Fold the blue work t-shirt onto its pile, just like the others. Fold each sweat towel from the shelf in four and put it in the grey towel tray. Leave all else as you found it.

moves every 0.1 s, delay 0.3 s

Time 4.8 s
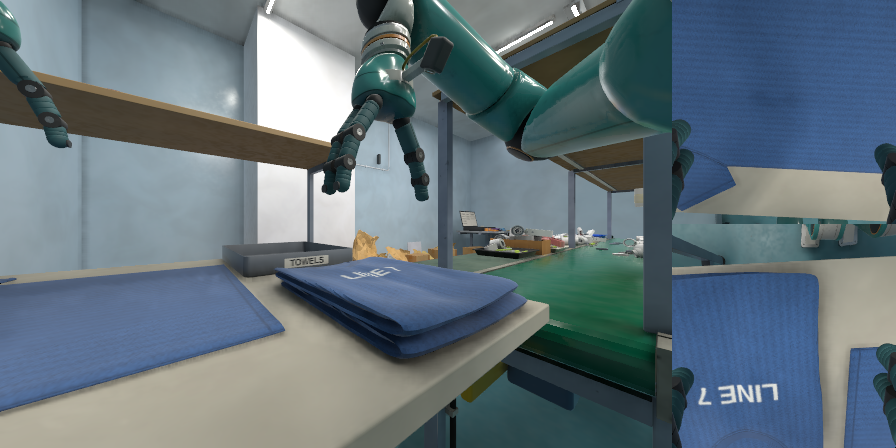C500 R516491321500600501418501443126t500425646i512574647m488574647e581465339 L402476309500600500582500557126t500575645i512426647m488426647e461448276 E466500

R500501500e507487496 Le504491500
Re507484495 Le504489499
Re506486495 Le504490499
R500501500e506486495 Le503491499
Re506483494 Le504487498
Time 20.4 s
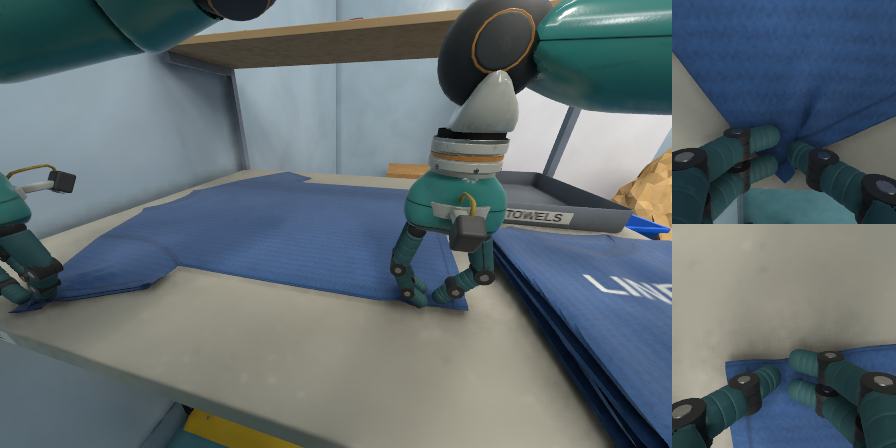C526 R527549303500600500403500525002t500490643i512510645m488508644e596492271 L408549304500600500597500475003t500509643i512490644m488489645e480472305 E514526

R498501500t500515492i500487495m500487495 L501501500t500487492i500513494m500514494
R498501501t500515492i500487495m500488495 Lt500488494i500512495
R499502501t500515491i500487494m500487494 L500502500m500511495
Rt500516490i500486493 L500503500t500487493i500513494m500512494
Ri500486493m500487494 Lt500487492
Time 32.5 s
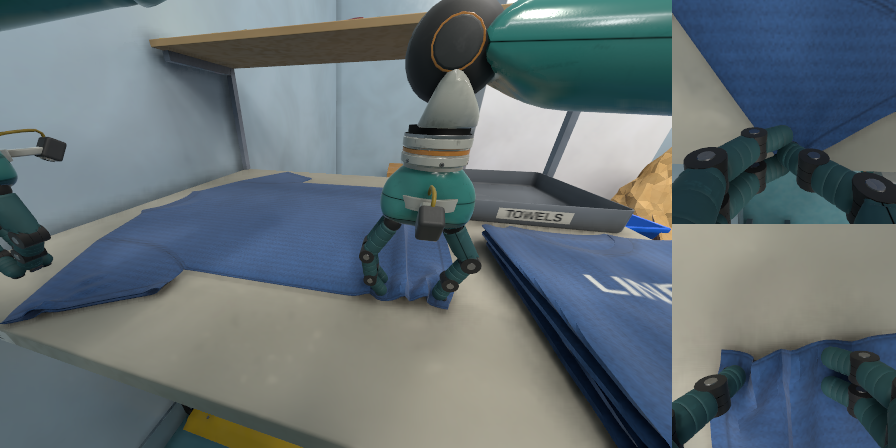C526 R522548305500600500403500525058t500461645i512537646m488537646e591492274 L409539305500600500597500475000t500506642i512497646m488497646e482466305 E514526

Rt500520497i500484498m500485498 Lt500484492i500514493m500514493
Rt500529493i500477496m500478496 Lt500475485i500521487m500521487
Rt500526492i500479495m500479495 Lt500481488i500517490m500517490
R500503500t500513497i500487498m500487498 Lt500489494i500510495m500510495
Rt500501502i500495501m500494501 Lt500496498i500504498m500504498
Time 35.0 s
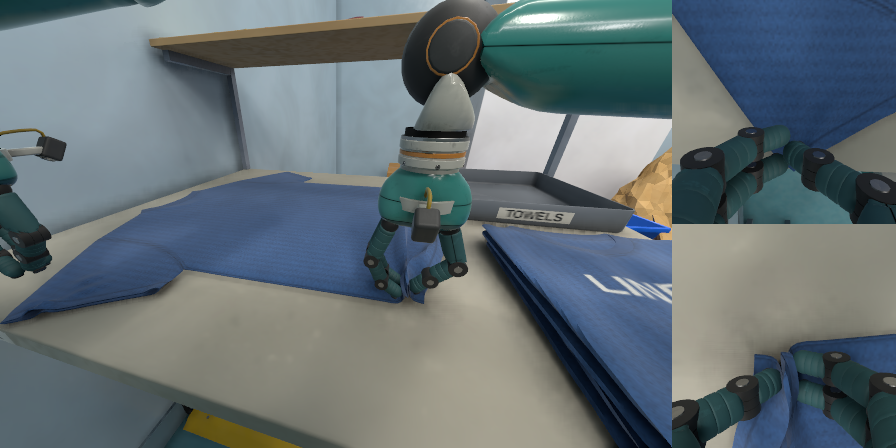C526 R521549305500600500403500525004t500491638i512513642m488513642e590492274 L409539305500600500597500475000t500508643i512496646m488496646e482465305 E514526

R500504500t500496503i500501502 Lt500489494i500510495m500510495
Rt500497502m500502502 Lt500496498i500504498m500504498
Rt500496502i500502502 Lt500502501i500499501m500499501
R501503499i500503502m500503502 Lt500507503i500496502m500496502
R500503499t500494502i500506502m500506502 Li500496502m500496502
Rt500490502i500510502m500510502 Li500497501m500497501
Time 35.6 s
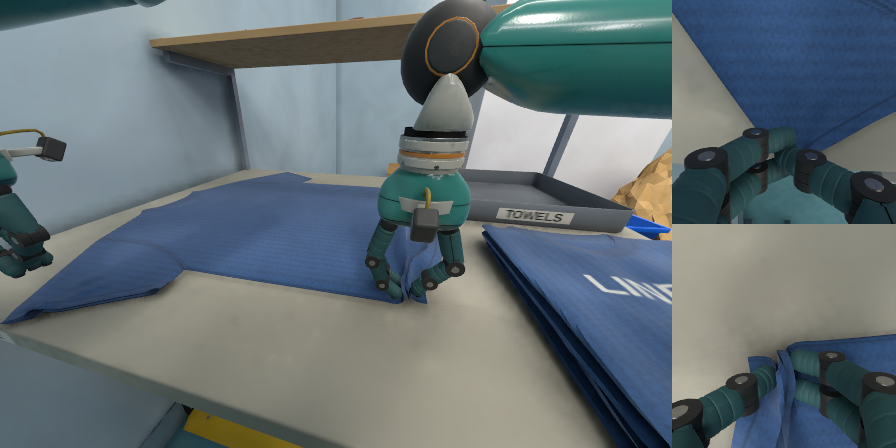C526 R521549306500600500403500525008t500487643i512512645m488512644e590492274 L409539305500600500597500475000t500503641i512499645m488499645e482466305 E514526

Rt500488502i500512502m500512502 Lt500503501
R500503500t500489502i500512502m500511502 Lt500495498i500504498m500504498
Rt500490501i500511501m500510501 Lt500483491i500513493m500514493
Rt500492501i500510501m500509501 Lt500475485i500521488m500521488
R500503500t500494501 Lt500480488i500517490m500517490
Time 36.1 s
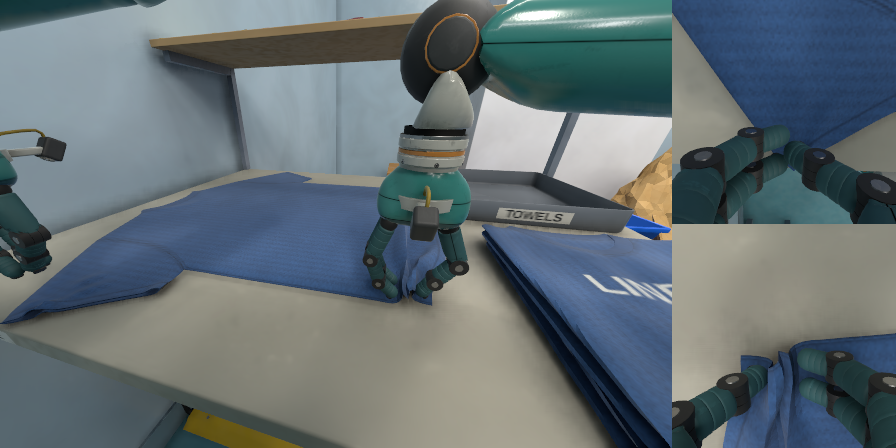C526 R521548306500600500403500525028t500476645i512521646m488522646e590492275 L409539305500600500597500475000t500506642i512497646m488497646e482466305 E514526

Rt500497501i500503501m500504501 Lt500489494i500510495m500510495
Rt500507499i500494499m500495499 Lt500496498i500505498m500504498
Rt500517495i500486497m500487497 Lt500502500i500500501m500499500
Rt500526490i500480494m500480494 Lt500507503i500496502m500496502
R499502500t500522491i500482494m500482494 Lt500506502
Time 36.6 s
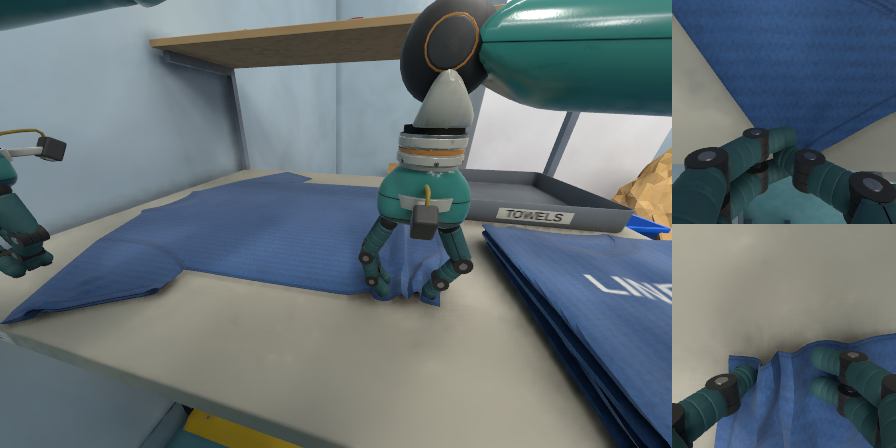C526 R521548306500600500403500525032t500475645i512524646m488524646e590492275 L409539305500600500597500475000t500502641i512499645m488499645e482466305 E514526

R499501500t500511497i500489498m500489498
R499501500t500502501i500495500m500496501
R500503500t500499502i500498501m500498501 Lt500495498i500504498m500504498
R500504500t500498502i500499501m500499501 Lt500484492i500513493m500513493
Rt500498502i500501501m500501501 Lt500475485i500521488m500521488
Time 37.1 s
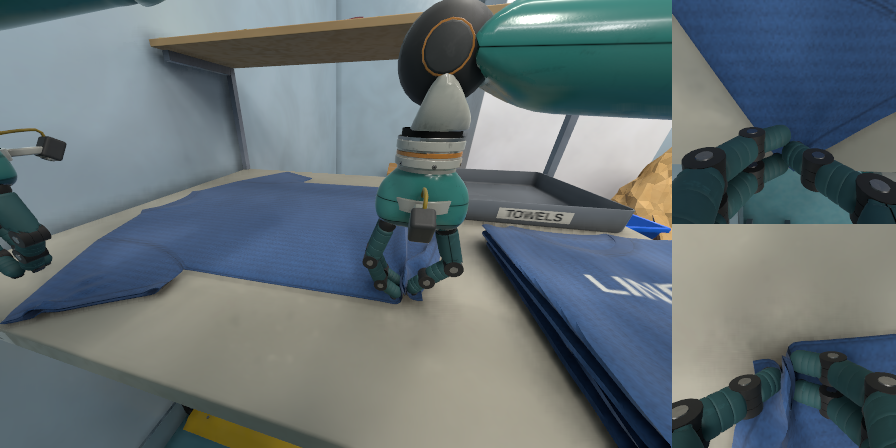C526 R521549306500600500403500525004t500490641i512512644m488511643e589492275 L409539305500600500597500475000t500508643i512496647m488496647e482465305 E514526

Rt500497502m500502502 Lt500481488i500517490m500517490
Rt500496502i500504502m500504502 Lt500489494i500510494m500510494
R500503500t500493502i500507502m500507502 Lt500496498i500504498m500504498
Rt500491503i500508502m500509502 Lt500502501i500499500m500499500
Rt500491503i500508502m500509502 Lt500507503i500496502m500496502
R501503499t500492503i500508502m500508502
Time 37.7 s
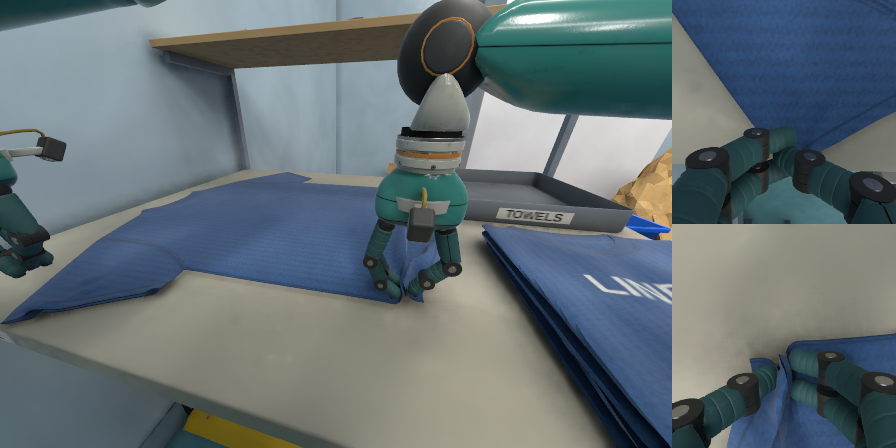C526 R520549306500600500403500525008t500487643i512512645m488512644e589492275 L409539305500600500597500475000t500502641i512500645m488500645e482466305 E514526

Rt500496502i500503502m500503502
Rt500502500i500498500m500498500
R500504500t500506498i500494499m500495499
R500503500t500507497i500494498m500494498 Lt500489495i500509496m500509496
Rt500505499i500496499m500496499 Lt500479488i500518490m500518490
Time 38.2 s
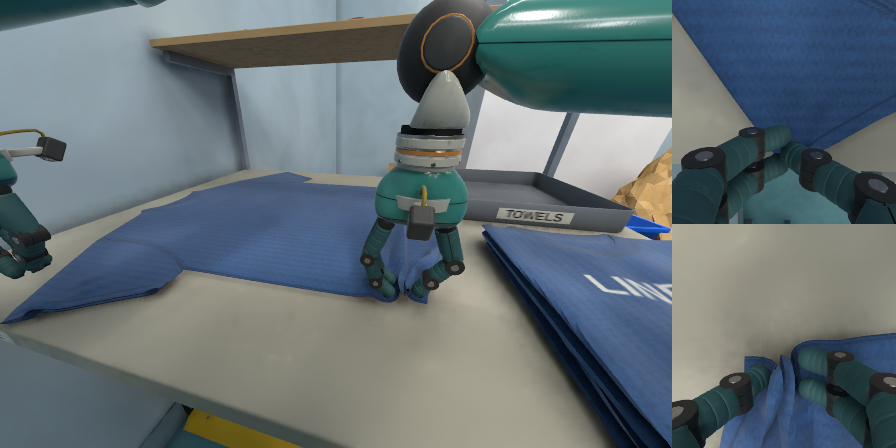C526 R520548306500600500403500525019t500482645i512518646m488518646e589492275 L409539305500600500597500475000t500508643i512496646m488496646e482466305 E514526

Rt500501500i500499500m500499500 Lt500476485i500520488m500520488
Rt500498501i500501501m500501501 Lt500484490i500514492m500514492
Rt500497501 Lt500492496i500507496m500507496
Rt500497502i500502502m500502502 Lt500498499i500502499m500502499
Rt500497502 Lt500504502i500498501m500498501
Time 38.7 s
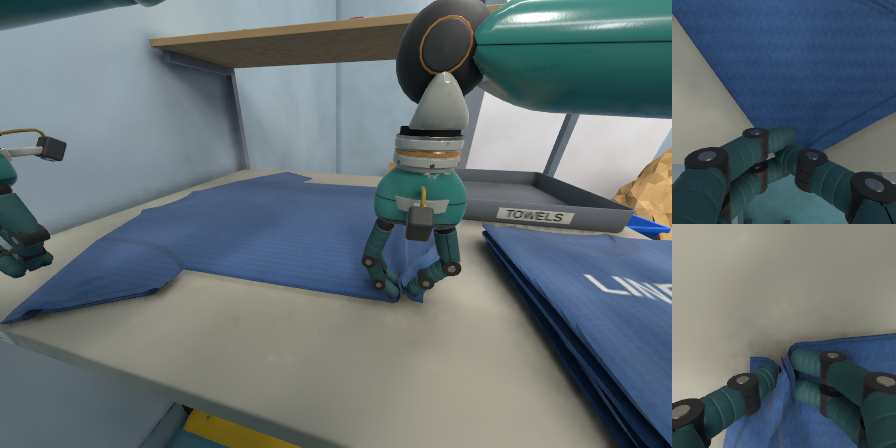C526 R520548306500600500403500525008t500487643i512513645m488513645e589492275 L409539305500600500597500475000t500502641i512500644m488500644e482465305 E514526

Rt500499501i500501501m500501501 Lt500506502i500497502m500497502
R500502500t500503500i500498500m500498500
R499502500t500505498i500496499m500496499
Rt500510497i500493498m500493498 Li500499500m500499500
R499502500t500511495i500491497m500492497 Lt500495498i500504498m500504498
R499502501t500510496m500492497 Lt500484492i500513493m500513493
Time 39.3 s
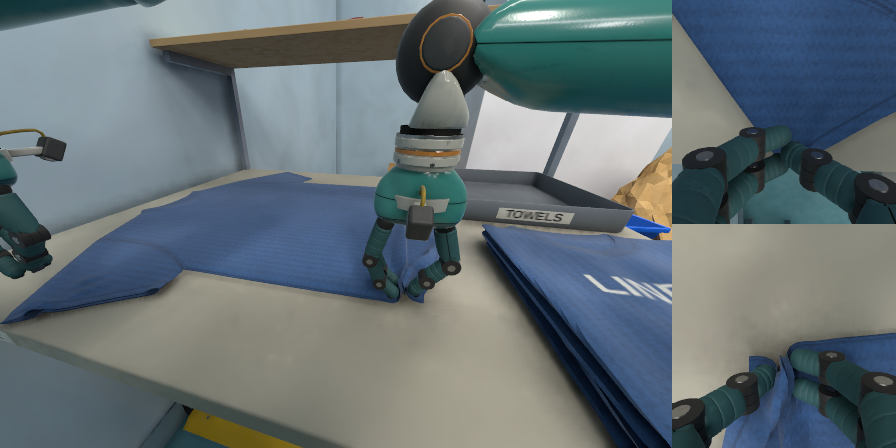C526 R520548306500600500403500525006t500488644i512512645m488512645e589492275 L409539305500600500597500475000t500508643i512496647m488496647e482466305 E514526

R499502501t500510496i500492497 Lt500475485i500520488m500520488
R499502500 Lt500481488i500517490m500517490
R498502500 Lt500489493i500510494m500510494
Lt500496498i500505498m500505498
Lt500502501i500500501m500500501
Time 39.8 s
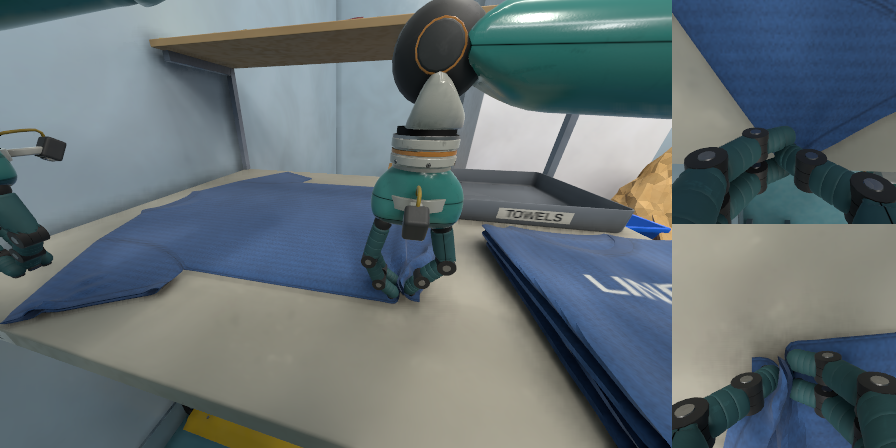C526 R519548306500600500403500525003t500490643i512510645m488509644e588492275 L409539305500600500597500475000t500501640i512500644m488500644e482465305 E514526

Lt500507503i500496502m500496502
hold
hold
hold
Lt500495498i500504498m500504498
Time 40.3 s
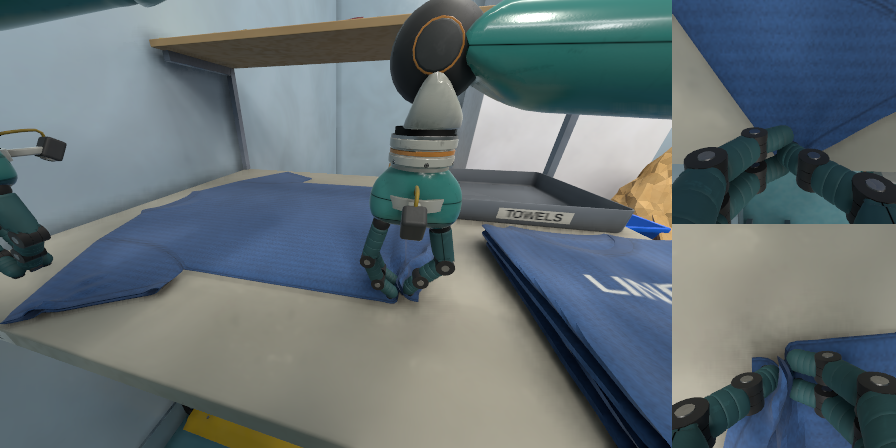C526 R519548306500600500403500525003t500490643i512510645m488509644e588492275 L409539305500600500597500475000t500506642i512497646m488497646e482466305 E514526

Lt500484491i500513493m500513493
Lt500481490i500515492m500515492
Lt500496499i500501500m500501500
Lt500526510i500478507m500475508
Lt500556509i500442507m500449508
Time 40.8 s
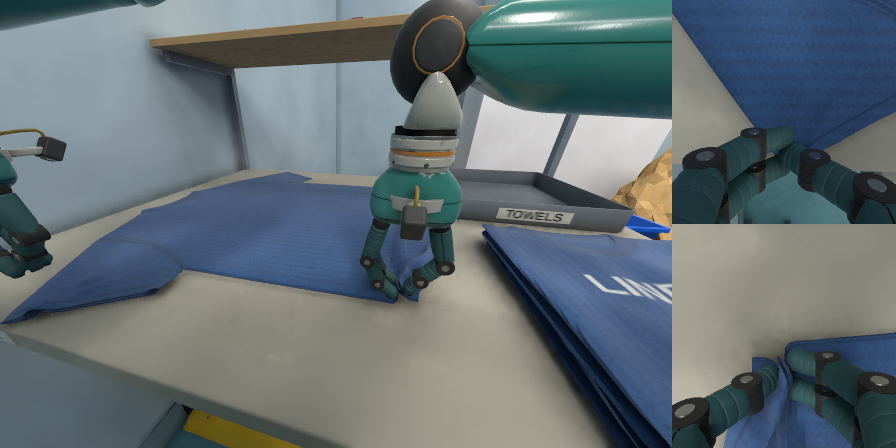C526 R519548306500600500403500525003t500490643i512510645m488509644e588492275 L409539305500600500597500475000t500503641i512499645m488499645e482466305 E514526

Lt500567502i500437503m500438502
Lt500546496i500455498m500454497
Lt500524493i500479495m500475495
Lt500509496i500487495m500485495
hold
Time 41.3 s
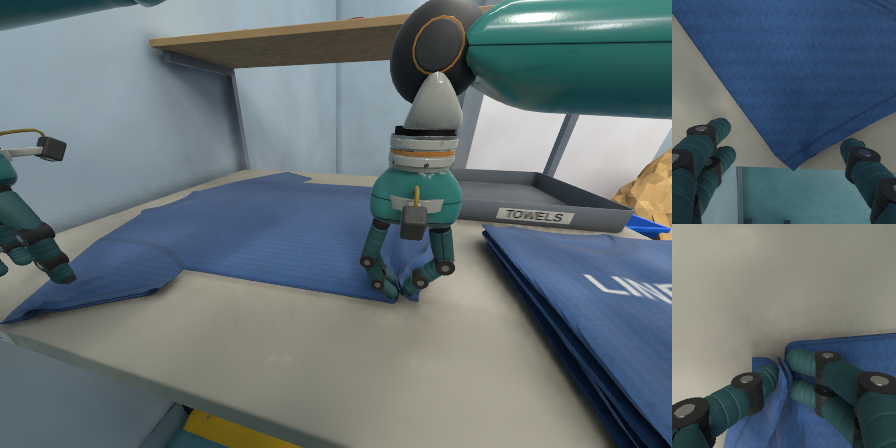C526 R519548306500600500403500525003t500490643i512510645m488509644e588492275 L409539305500600500597500475111t500567649i512438652m488440652e482466305 E514526

Lt500496499i500499497m500500497
L501501500t500487500i500510498m500511498
L502502500t500486500
L502502500t500489500i500509499m500510499
L503503500t500493500i500511500m500512500
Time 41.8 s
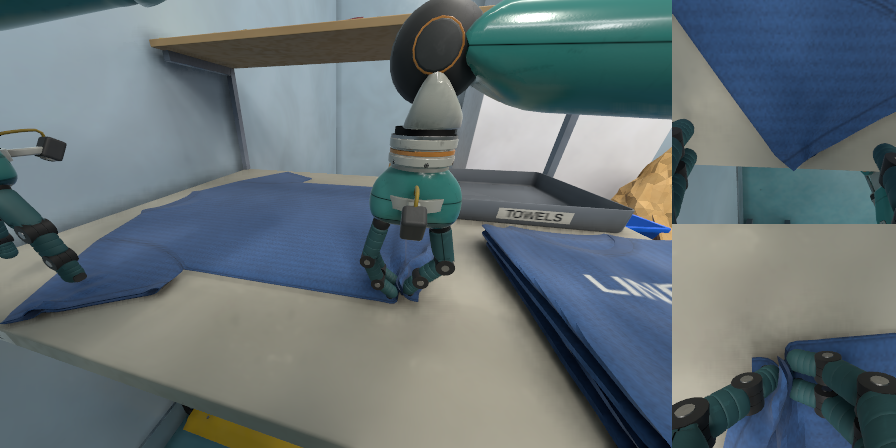C526 R519548306500600500403500525003t500490643i512510645m488509644e588492275 L409539305500600500597500475120t500569646i512432648m488432647e482466305 E514526

L504504501t500495500i500512500m500512500
L504504501t500495500i500512500m500512500
L504504500t500494500i500504500m500505500
L504504500t500493500i500505500m500504500
L504504500i500501500m500501500
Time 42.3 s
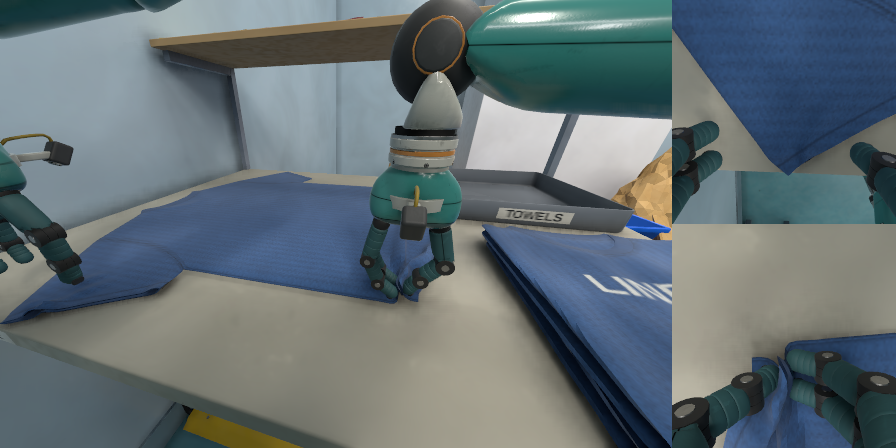C526 R519548306500600500403500525003t500490643i512510645m488509644e588492275 L411541305500600500597500475087t500555646i512451647m488452646e483466304 E514526

L504504500t500496500i500508500m500509500
L504503500t500499500i500502500m500501500
L504503501t500498500i500502500m500502500
L504504501t500487499i500509499m500508499
L504504500t500498500i500499500m500498500
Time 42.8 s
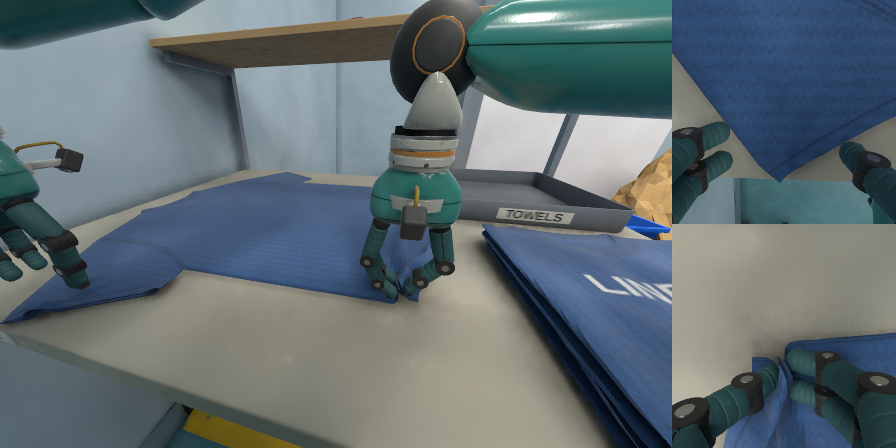C526 R519548306500600500403500525003t500490643i512510645m488509644e588492275 L413543305500600500597500475075t500549646i512456647m488457647e485468302 E514526

L505504500
L505504500t500505500
L504503501
L503503501
L502503500
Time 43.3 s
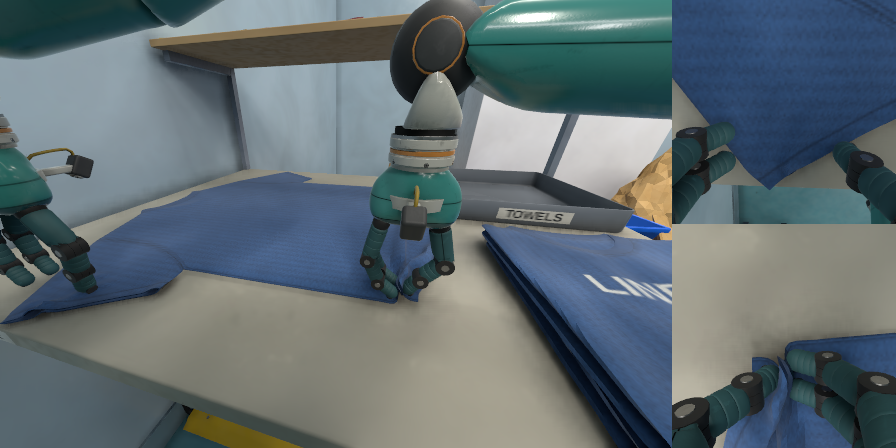C526 R519548306500600500403500525003t500490643i512510645m488509644e588492275 L416545305500600500597500475073t500546646i512456647m488455647e488469301 E514526

L502502500
hold
hold
hold
L500501500
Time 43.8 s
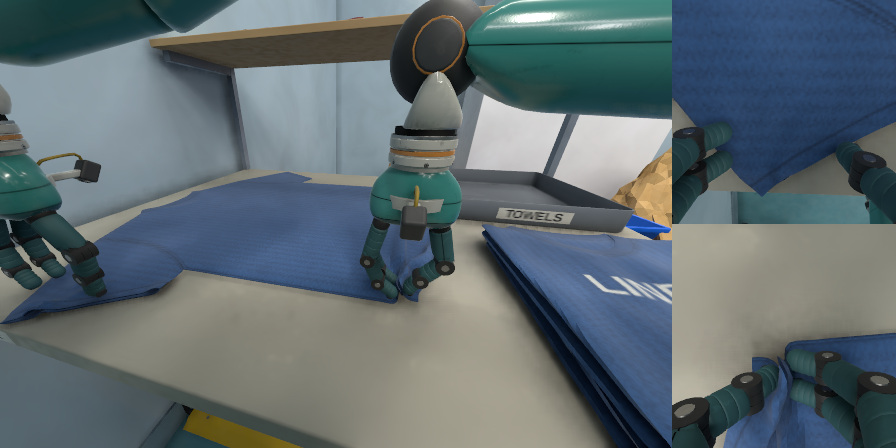C526 R519548306500600500403500525003t500490643i512510645m488509644e588492275 L417546305500600500597500475074t500546646i512455647m488455647e489469300 E514526

L500502500
L500503500
L500503500
L499503500
L499503500
L500503500
L500503501
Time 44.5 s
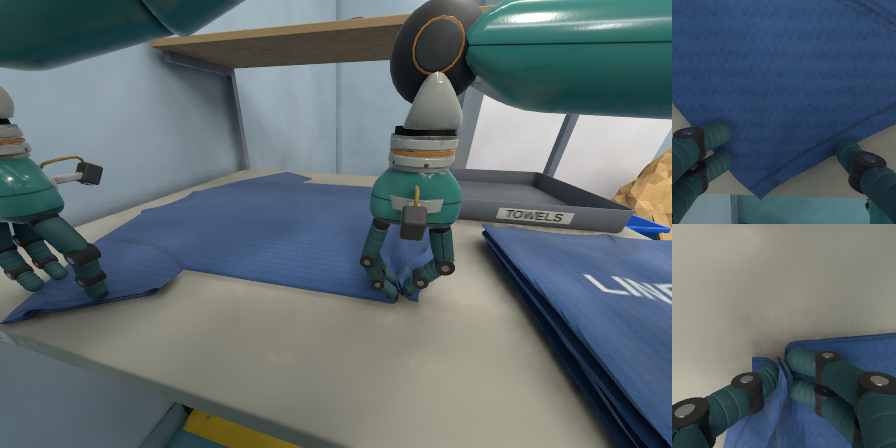C526 R519548306500600500403500525003t500490643i512510645m488509644e588492275 L417547305500600500597500475074t500546646i512455647m488455647e488470300 E514526

L500503501
L500503500
L500503500
L500503500499500500500i500499500
hold
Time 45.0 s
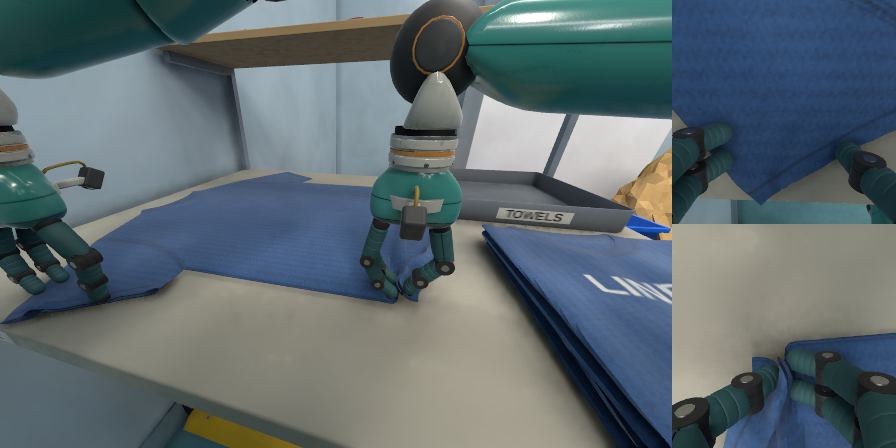C526 R519548306500600500403500525003t500490643i512510645m488509644e588492275 L417548305500600500597500475075t500546646i512455647m488455646e488471300 E514526

hold
Lt500499500i500501500m500501500
Lt500493500i500505500m500505500
Lt500487499i500510500m500510500
Lt500484498i500513499m500513499
Lt500485498i500514499m500513499
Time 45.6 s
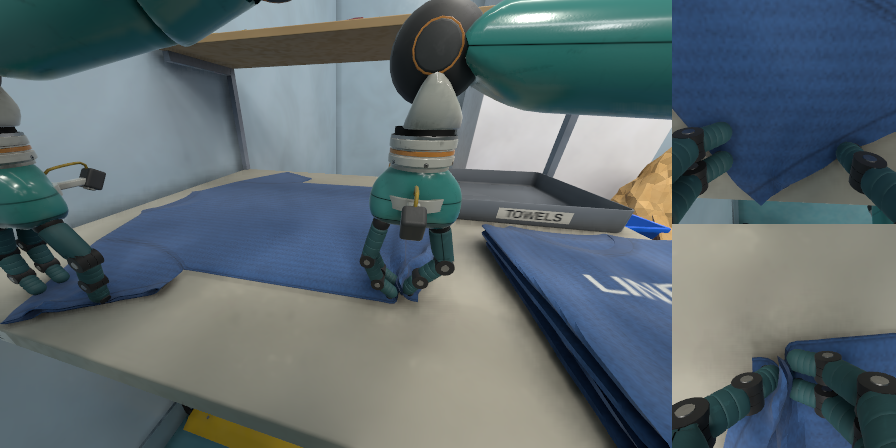C526 R519548306500600500403500525003t500490643i512510645m488509644e588492275 L416548305500600500597500475073t500546645i512456646m488455646e489471300 E514526

L500503500i500511499m500510499
Lt500495500m500506500
L499502500t500501501i500501501m500501501
Lt500507501i500495501m500495501
Lt500510501i500491501m500492501
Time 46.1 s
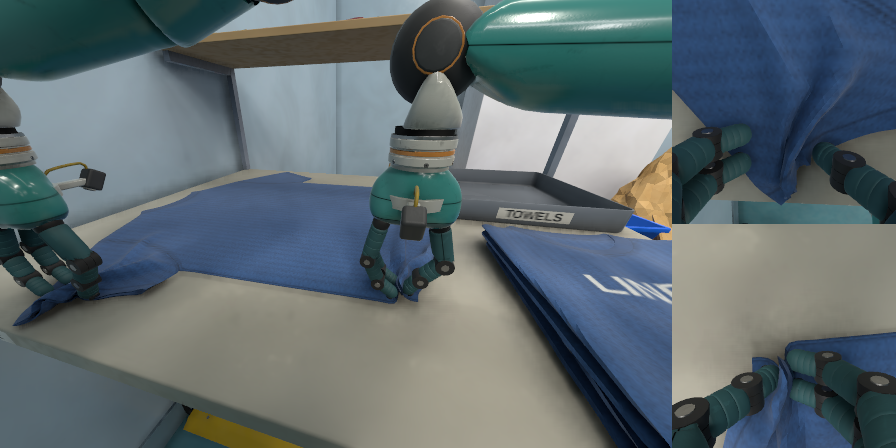C526 R519548306500600500403500525003t500490643i512510645m488509644e588492275 L416549306500600500597500475040t500528644i512471645m488470645e488471300 E514526

L500502500500500500500t500510501i500491501m500491501
Lt500508501i500491501m500492501
Lt500506501i500493501m500493501
Lm500494501
Lt500501501i500498501m500498501
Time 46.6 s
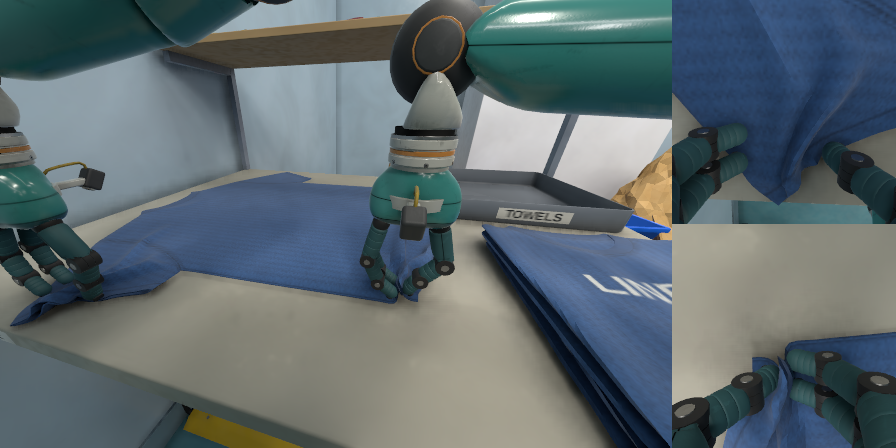C526 R519548306500600500403500525003t500490643i512510645m488509644e588492275 L416548306500600500597500475058t500539645i512463646m488464646e488471300 E514526

Lt500493500i500505500m500505500
Lt500486498i500510499m500511499
Lt500483497i500513498m500514498
Lt500484497i500513498m500513498
L499502500t500489498i500511499m500510499
L499502500t500495500i500506500
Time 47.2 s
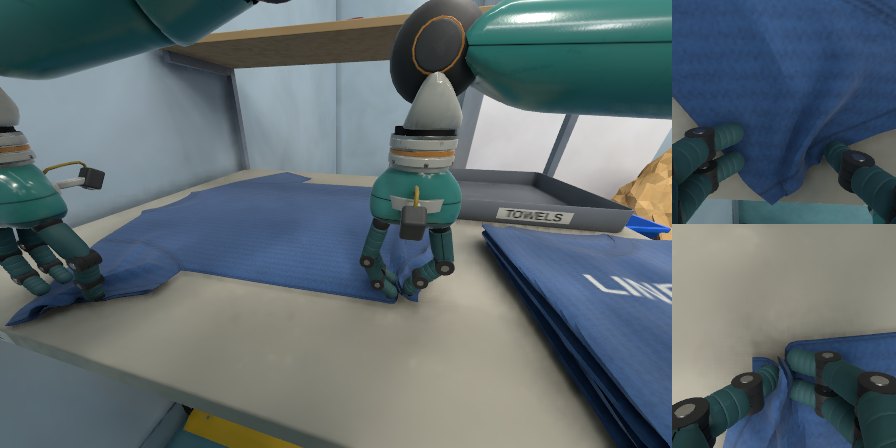C526 R519548306500600500403500525003t500490643i512510645m488509644e588492275 L416548306500600500597500475048t500532645i512467646m488468646e488471300 E514526

Lt500499501i500503501m500503501
L500502499
L500503499t500501501
Lt500502501i500500501m500500501
Lt500504501i500498501m500497501
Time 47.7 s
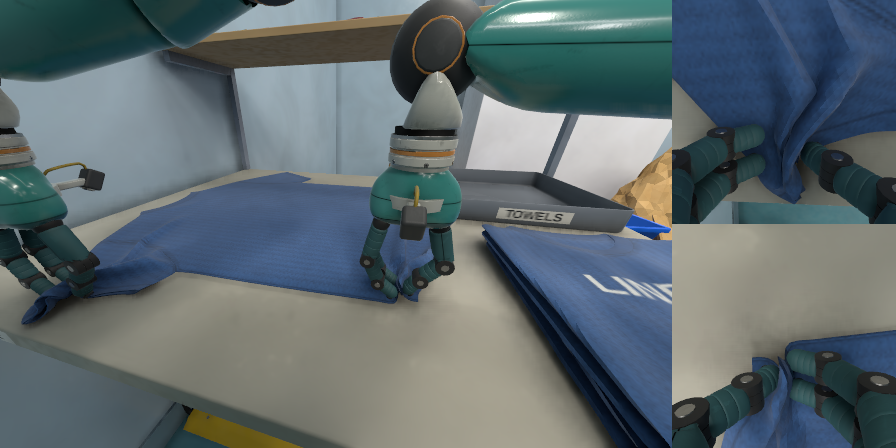C526 R519548306500600500403500525003t500490643i512510645m488509644e588492275 L416549306500600500597501475025t500521644i512479645m488480645e488472300 E514526

L500503500t500507502i500494501m500494501
Lt500509502i500492501m500491501
Lt500509502i500492501m500491501
L500503499t500509501i500493501m500492501
Lt500508501i500494501m500493501
Lt500507501i500495501
L500503500t500503501i500498501m500498501
L499503500t500494500i500504500m500505500
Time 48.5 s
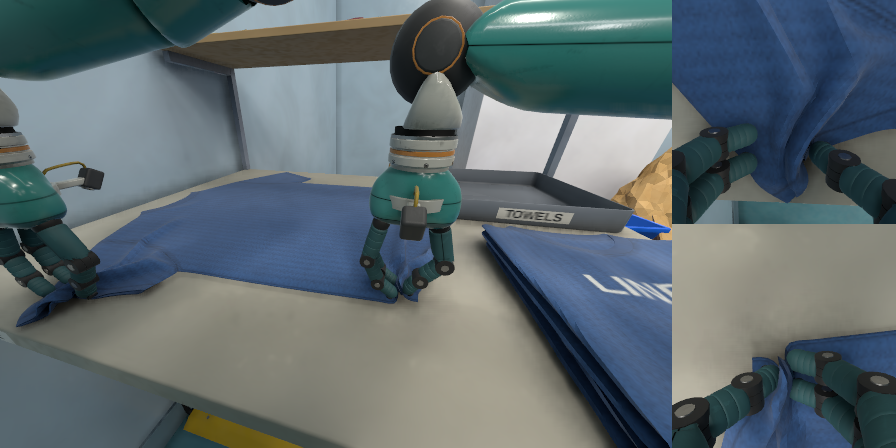C526 R519548306500600500403500525003t500490643i512510645m488509644e588492275 L416548306500600500597500475040t500529645i512472646m488472646e488471301 E514526

Lt500487497i500509498m500510498
Lt500484496i500511498m500512498
L500502500t500486496i500511498m500511498
Lt500490498i500509499m500509499
L500502500t500496500m500505500
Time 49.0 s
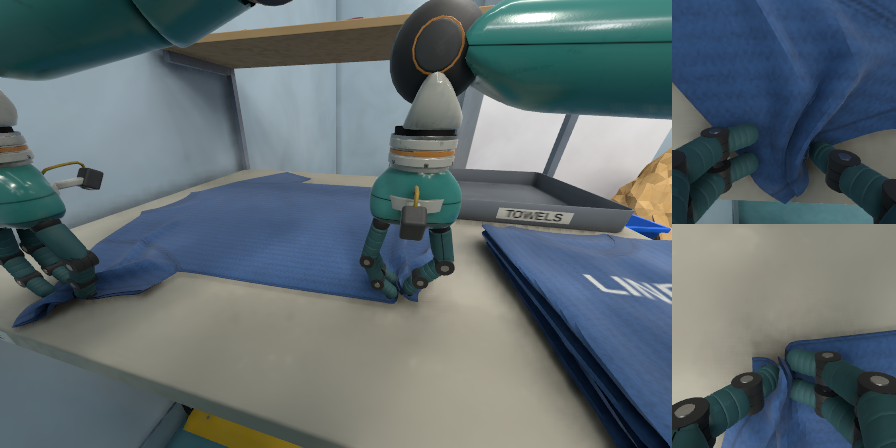C526 R519548306500600500403500525003t500490644i512510645m488509644e588492275 L416549306500600500597500475026t500521643i512477645m488478645e488472301 E514526

Lt500500502i500502501m500502501
L499502500t500502502m500500501
Lt500502502i500499501m500499501
Ri500492497 L500503500i500499501
Lt500503502i500498502m500498502
hold
Lt500505502i500497502m500496502
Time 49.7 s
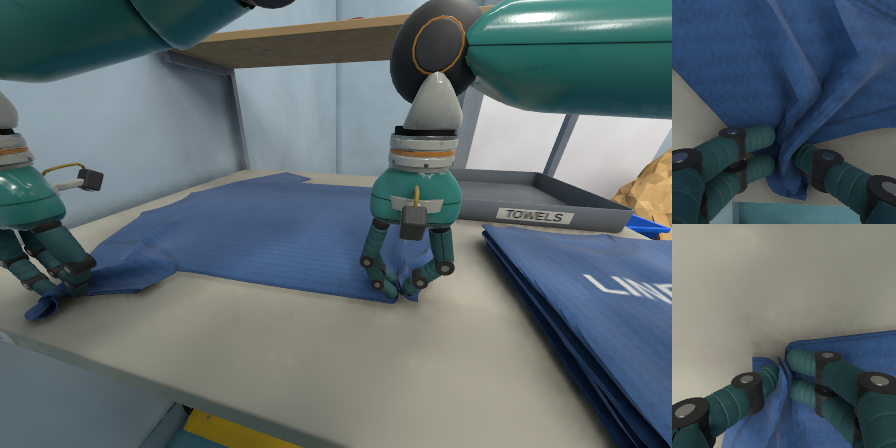C526 R519548306500600500403500525003t500490644i512510645m488509644e588492275 L415549306500600500597500475011t500514644i512486645m488486645e488472301 E514526

Lt500507502i500494501m500494501
L500503500t500508502i500493501m500493501
Lt500508502i500493501m500493501
Lt500507502i500494502m500493502
Lt500503501i500497501m500498501
L499503500t500497500i500502500m500503500
L499503500t500492498i500506499m500507499
Lt500488496i500509497m500510497
